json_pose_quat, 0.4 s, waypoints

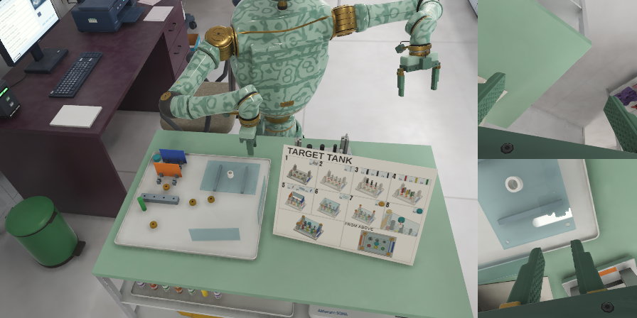R 446 -217 137, 1 1 -100, -90 44 0, 31. L 428 378 231, 38 0 -92, 0 100 -1, 110. Base. Camera 1342 -380 1056, -68 9 -73, 21 97 -8
{"right": {"position": [0.446, -0.217, 0.137], "rotation": [0.007, -0.531, 0.848, 0.001], "gripper": 0.031}, "left": {"position": [0.428, 0.378, 0.231], "rotation": [0.196, -0.002, 0.981, -0.002], "gripper": 0.110}, "base": [0.000, 0.000, 0.000]}

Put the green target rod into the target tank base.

{"right": {"position": [0.456, -0.367, 0.137], "rotation": [0.009, -0.531, 0.847, 0.001]}}
